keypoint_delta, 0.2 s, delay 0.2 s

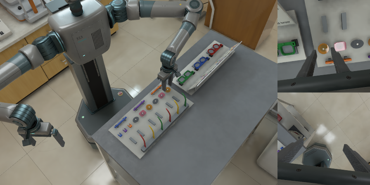R -490 1050 479, 0 100 0, -100 0 6, 128. L 94 1267 939, 0 100 0, -69 0 -72, 46. Base. Camera 1316, -5 81 58, 100 7 0

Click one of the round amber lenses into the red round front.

R500500500 L500520501 B500500500
